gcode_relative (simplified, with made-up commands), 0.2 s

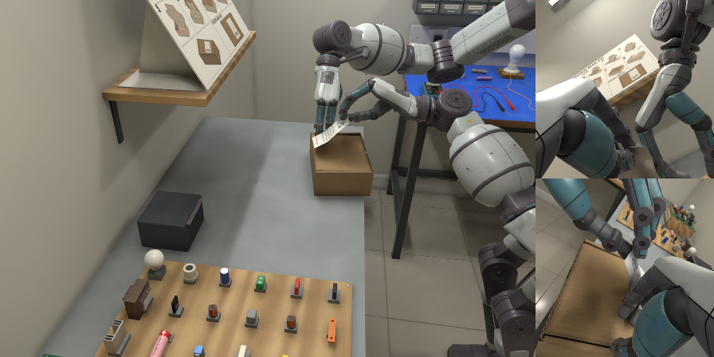R 621 -122 902, -1 0 -100, 11 99 0, 28, tips 21 35 153, 30 84 155, 5 82 155. L 573 -54 982, 82 2 -57, -57 -5 -82, 0, tips 21 -47 152, 30 -65 154, 6 -62 154. Base. Camera 580 1011 1467, 16 -82 -55, -98 -18 -1

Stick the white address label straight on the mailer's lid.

T1 G91 G1 X1.6 Y-3.9 Z7.7 A0.0 B0.0 C0.0 S27.2
T1 M100 (index) -0.3 -1.7 0.0
T2 G91 G1 X-1.6 Y0.1 Z1.8
